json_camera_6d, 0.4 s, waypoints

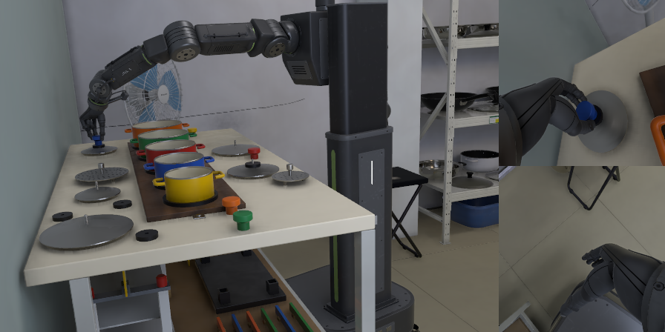R 428 193 2206, -72 69 3, 57 58 58, 81, tips 13 -10 103, 18 89 104, 3 90 105, -11 90 102, -24 88 86. L -505 -98 1674, 7 97 22, 72 11 -68, 34, tips 13 -16 104, 20 -63 105, 4 -63 105, -8 -36 47, -18 -35 43. Base. Camera 1177, -6 -97 -24
{"right": {"position": [0.428, 0.193, 2.206], "rotation": [-0.387, -0.435, 0.813, 0.575, 0.576, 0.582], "gripper": 0.081, "thumb": [0.013, -0.010, 0.103], "index": [0.018, 0.089, 0.104], "middle": [0.003, 0.090, 0.105], "ring": [-0.011, 0.090, 0.102], "little": [-0.024, 0.088, 0.086]}, "left": {"position": [-0.505, -0.098, 1.674], "rotation": [0.688, -0.204, 0.696, 0.723, 0.105, -0.683], "gripper": 0.034, "thumb": [0.013, -0.016, 0.104], "index": [0.020, -0.063, 0.105], "middle": [0.004, -0.063, 0.105], "ring": [-0.008, -0.036, 0.047], "little": [-0.018, -0.035, 0.043]}, "base": [0.000, 0.000, 0.000]}

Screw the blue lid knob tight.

{"right": {"position": [0.428, 0.193, 2.205], "rotation": [-0.387, -0.434, 0.813, 0.575, 0.576, 0.581], "gripper": 0.081, "thumb": [0.013, -0.010, 0.103], "index": [0.018, 0.089, 0.104], "middle": [0.003, 0.090, 0.105], "ring": [-0.011, 0.090, 0.102], "little": [-0.024, 0.088, 0.086]}, "left": {"position": [-0.505, -0.099, 1.676], "rotation": [0.097, -0.238, 0.966, 0.993, -0.038, -0.109], "gripper": 0.043, "thumb": [0.013, -0.012, 0.104], "index": [0.020, -0.067, 0.105], "middle": [0.005, -0.067, 0.105], "ring": [-0.008, -0.035, 0.052], "little": [-0.018, -0.034, 0.048]}, "base": [0.000, 0.000, 0.000]}
